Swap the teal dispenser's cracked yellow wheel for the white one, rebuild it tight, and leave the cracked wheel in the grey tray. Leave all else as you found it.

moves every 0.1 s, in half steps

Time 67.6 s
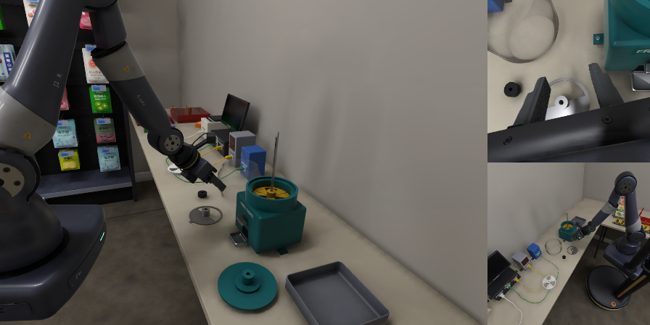C523 R489596435553573543563500423050e431476387

R578438444500522500500
R585452443500522500500
R593464442500522500500
R594484448500520500500
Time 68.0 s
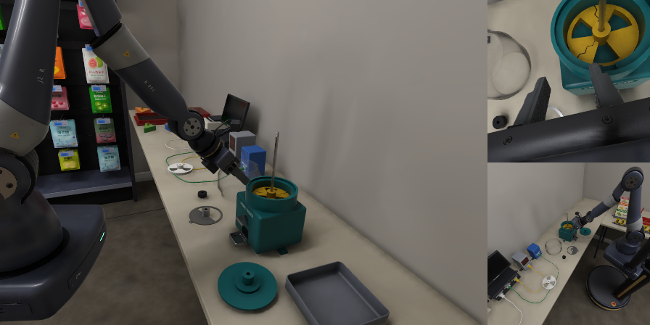C523 R507585423559573534550500413050e430473378

R588506464500516500500
R573522482500510498500
R553534499
R537536509
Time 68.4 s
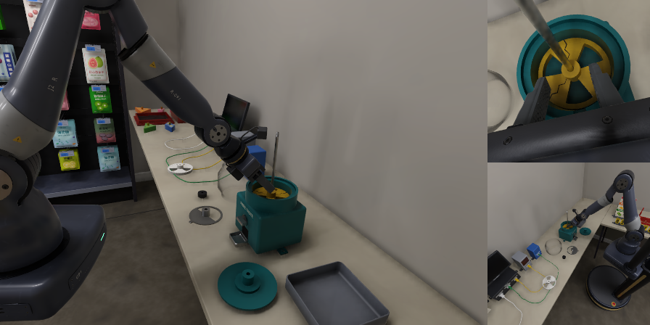C523 R523589419562573529543500410050e440479380

R529534510
R519524507
R508510501500500500500
hold
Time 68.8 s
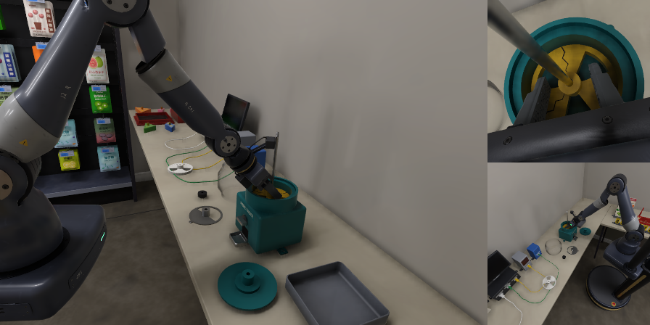C523 R528595421562573529543500410050e446483383

hold
hold
R498498500500500500467
hold
R498498498
